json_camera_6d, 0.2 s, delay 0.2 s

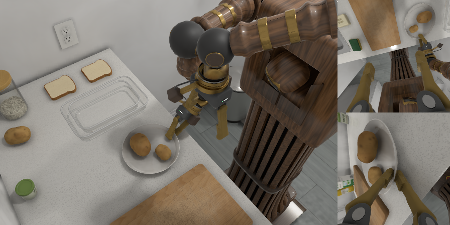R 9 83 1092, -56 77 29, 57 10 81, 3. L 89 12 717, 1 62 78, -58 -63 51, 100. Camera 929, -1 -62 -78
{"right": {"position": [0.009, 0.083, 1.092], "rotation": [-0.600, -0.624, 0.501, 0.572, 0.104, 0.814], "gripper": 0.003}, "left": {"position": [0.089, 0.012, 0.717], "rotation": [-0.811, 0.462, -0.359, -0.585, -0.630, 0.511], "gripper": 0.100}}

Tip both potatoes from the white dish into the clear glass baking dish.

{"right": {"position": [0.009, 0.072, 1.077], "rotation": [-0.600, -0.624, 0.500, 0.462, 0.240, 0.854], "gripper": 0.000}, "left": {"position": [0.089, 0.012, 0.717], "rotation": [-0.811, 0.461, -0.360, -0.585, -0.631, 0.510], "gripper": 0.100}}
